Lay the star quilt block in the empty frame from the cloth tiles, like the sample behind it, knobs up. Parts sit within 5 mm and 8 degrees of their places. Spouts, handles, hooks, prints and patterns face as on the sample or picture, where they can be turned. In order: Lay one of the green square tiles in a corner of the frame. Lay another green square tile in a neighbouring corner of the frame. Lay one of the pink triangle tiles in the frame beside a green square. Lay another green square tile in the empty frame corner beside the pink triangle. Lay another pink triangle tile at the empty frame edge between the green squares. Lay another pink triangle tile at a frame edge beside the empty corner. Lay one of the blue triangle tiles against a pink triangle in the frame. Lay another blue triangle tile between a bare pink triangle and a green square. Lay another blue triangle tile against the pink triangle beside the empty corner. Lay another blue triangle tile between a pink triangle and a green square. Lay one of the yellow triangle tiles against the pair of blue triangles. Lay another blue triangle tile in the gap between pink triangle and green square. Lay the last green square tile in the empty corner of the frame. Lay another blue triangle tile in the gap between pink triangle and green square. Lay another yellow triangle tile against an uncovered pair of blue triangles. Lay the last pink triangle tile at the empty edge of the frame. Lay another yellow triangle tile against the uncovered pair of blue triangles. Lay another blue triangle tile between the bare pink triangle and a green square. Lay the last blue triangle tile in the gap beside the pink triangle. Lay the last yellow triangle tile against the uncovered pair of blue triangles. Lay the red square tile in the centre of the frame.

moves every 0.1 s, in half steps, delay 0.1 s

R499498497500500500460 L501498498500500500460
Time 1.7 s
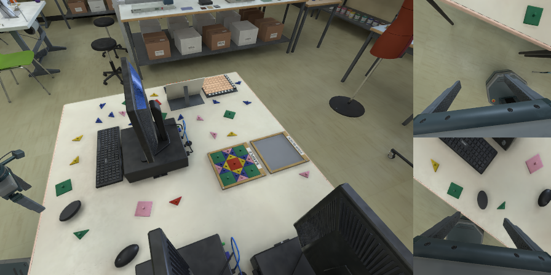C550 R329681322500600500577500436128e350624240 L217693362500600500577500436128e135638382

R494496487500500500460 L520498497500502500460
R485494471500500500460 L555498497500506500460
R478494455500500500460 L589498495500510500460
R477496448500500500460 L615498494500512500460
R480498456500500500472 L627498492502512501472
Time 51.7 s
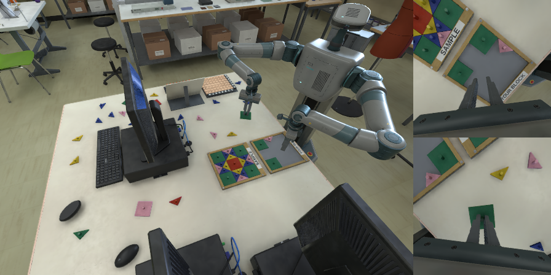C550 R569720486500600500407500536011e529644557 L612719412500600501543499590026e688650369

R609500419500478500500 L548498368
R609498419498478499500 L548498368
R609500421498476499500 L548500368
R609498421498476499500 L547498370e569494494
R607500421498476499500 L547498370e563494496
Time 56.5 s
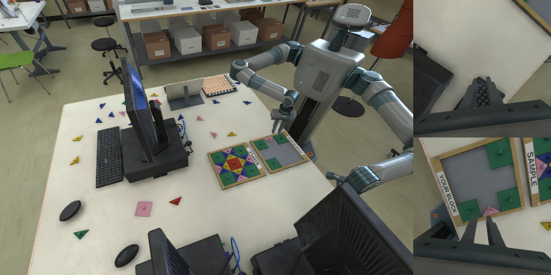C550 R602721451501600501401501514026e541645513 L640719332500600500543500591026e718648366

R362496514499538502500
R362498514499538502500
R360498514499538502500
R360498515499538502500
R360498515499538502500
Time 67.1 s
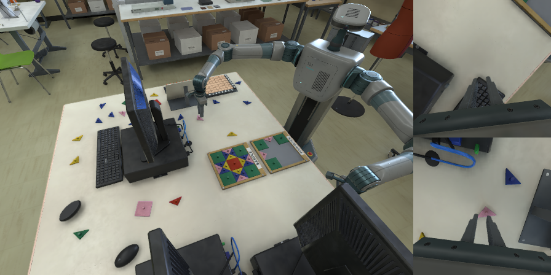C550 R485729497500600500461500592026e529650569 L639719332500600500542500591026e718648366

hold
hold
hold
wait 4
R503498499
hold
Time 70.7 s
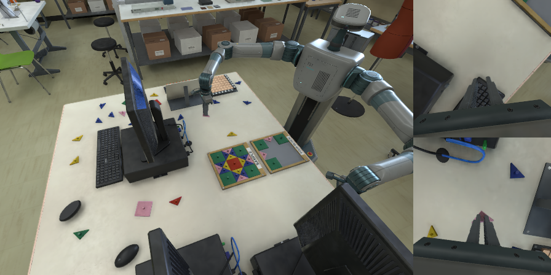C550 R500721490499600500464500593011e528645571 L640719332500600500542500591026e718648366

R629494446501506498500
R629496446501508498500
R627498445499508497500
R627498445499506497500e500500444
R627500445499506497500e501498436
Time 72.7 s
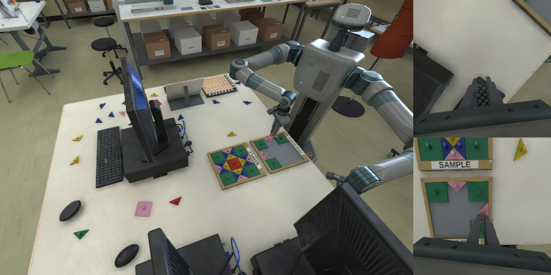C550 R607720444499600500483500599011e549646501 L640719332500600500543500591026e718648366

R619514451498506499500
R607526455498506499500
R581540466498506499500
R553550479498506499500
R527548491499506497500
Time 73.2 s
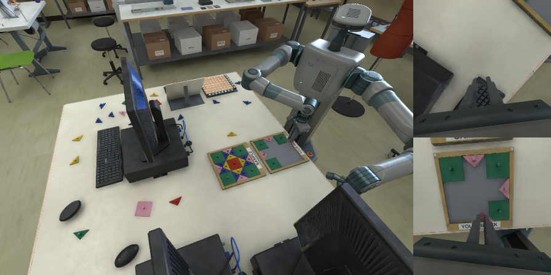C550 R629725434499600500488500599011e563651485 L640719332500600500542500591026e718648366

R511538498
R504524501
hold
hold
hold
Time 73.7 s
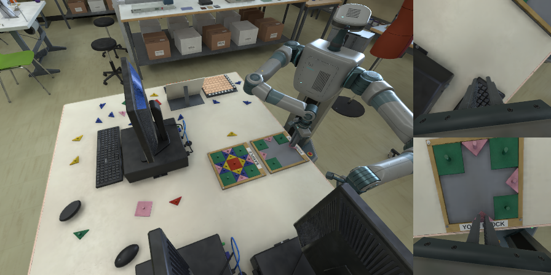C550 R632732433500600499490501600011e564655485 L640719332500600500543500591026e718648366

hold
hold
hold
R499498504
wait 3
R500506504
R499514504499500502500
R500518504
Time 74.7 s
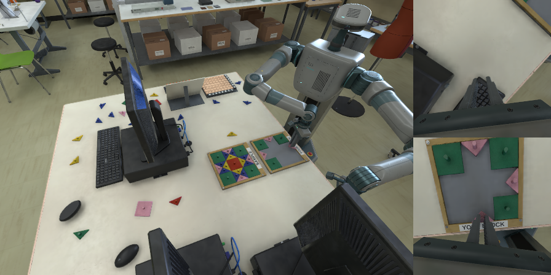C550 R631733433500600499490501600011e564656485 L640719332500600500543500591026e718648366

R502514505
R505506504
R503500503500500500500
hold
hold
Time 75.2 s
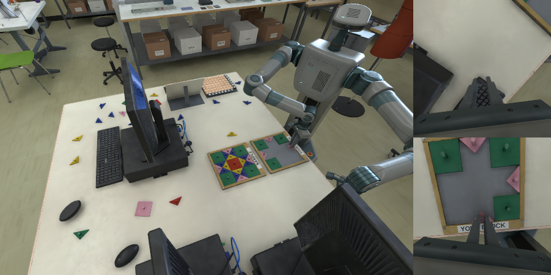C550 R632735433500600499490500600011e565657485 L640719332500600500543500591026e718648366

R501498503500500500510
R501498503500500500506
R501494503
R499474502
R493450506
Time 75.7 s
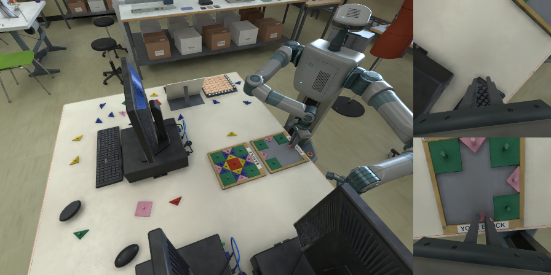C550 R632734433500600500490500600017e565656485 L640719332500600500543500591026e718648366

R472430528
R447424555500498500509
R420438577e424452578 Le492502499
R405460593500496500500
R399480599
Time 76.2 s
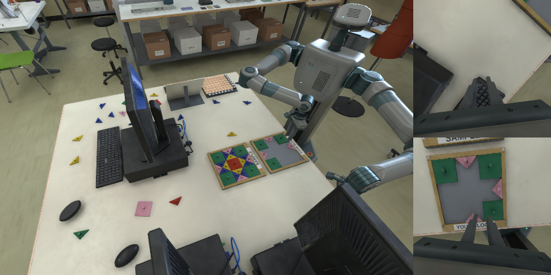C550 R620721444500600499489501599026e553647496 L639719332500600500543500591026e718648366

R397492602
R397496602502498501500
R395498602
R395498602502498501500
R395498602502498501500
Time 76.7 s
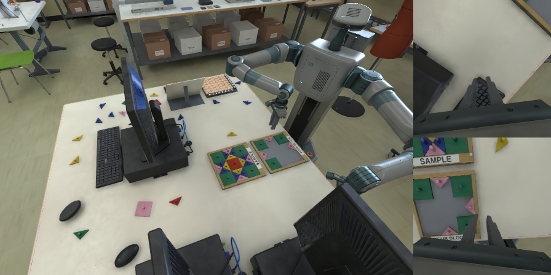C550 R598720465500600499487501599026e537646523 L640719332500600500543500591026e718648366

R397498602502496501500
R397498602e462494652
R395498602e472494654
R395498602502498501500e482494656
R397498602e493494655
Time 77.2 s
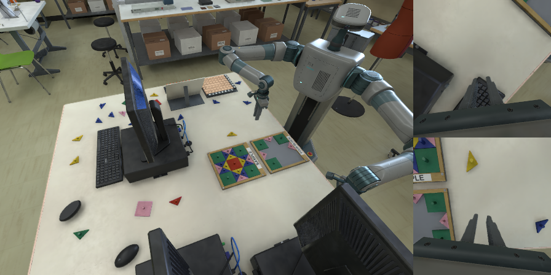C550 R576720486500600499485501599026e529645556 L640719332500600500543500591026e718648366

R397500602502498501500e500498654
R395500602500498500500e514496651
R395498602500496500500
R395498602
R398498600
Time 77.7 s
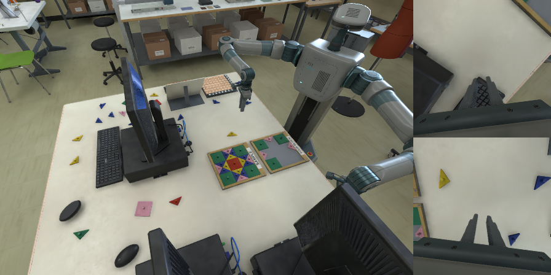C550 R554720507500600499483501599026e531644589 L640719332500600500543500591026e718648366

R396498600502498501500
R396500600
R395502602501498503500e538500593
R398506600501498503500e538500585
R399520599e536502574
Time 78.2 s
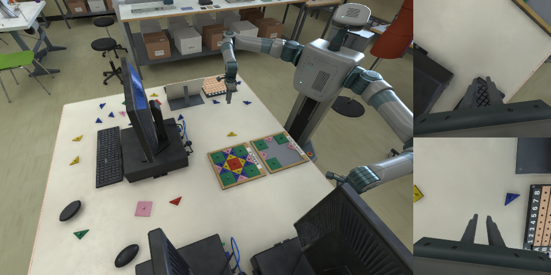C550 R532720528500600500482500598026e540645612 L639719332500600500543500591026e718648366

R405536594499498502500 L502498501
R416548582502498501500
R432548566502496501500
R458534542
hold
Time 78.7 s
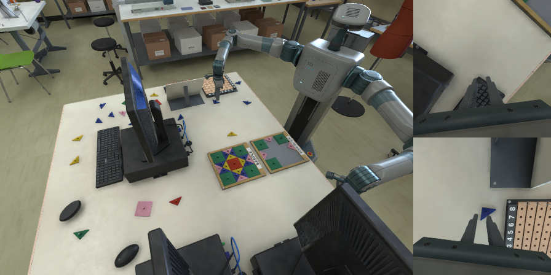C550 R515729543501600500480500598026e545647622 L639719332500600500543500591026e718648366

hold
hold
hold
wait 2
R503498499
hold
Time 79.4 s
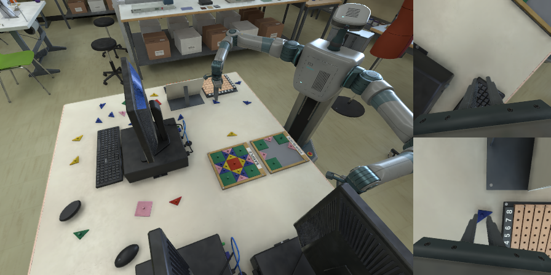C550 R514729544500600500479500598026e545647622 L639719332500600500543500591026e718648366

R503498499
hold
hold
R499516502
R499532502
R499538504
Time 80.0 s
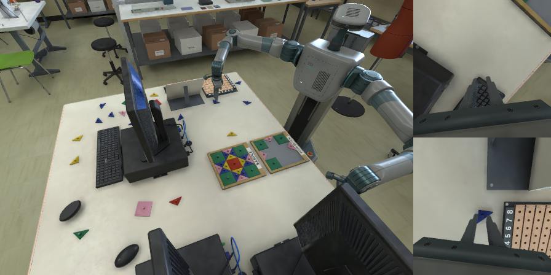C550 R514732544500600501479500598026e545648622 L640719332500600500543500591026e718648366

R499530502
R501518503
R502508501497502501500
hold
hold
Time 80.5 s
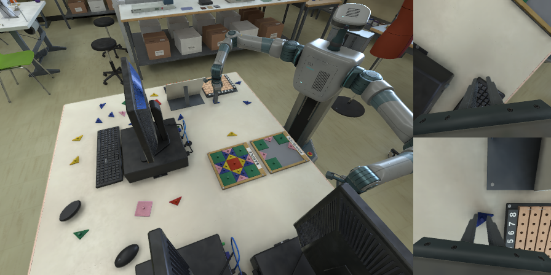C550 R514736544500600500480500598026e545649621 L639719332500600500543500591026e718648366

hold
R502498501500500500481
hold
hold
hold
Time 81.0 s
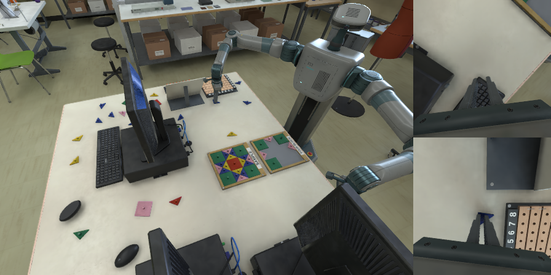C550 R514736544500600500480500598011e545649622 L639719332500600500542500591026e718648366

hold
R502498501500500500496
hold
hold
R503474499
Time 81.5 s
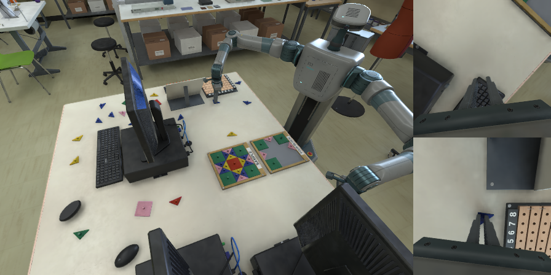C550 R514736544500600500480500598011e545649622 L639719332500600500543500591026e718648366

R507448494500502500500
R527426474500506500500
R549420448500512500500
R571434424500514500500e471480453
R583452410500516500500e461484434
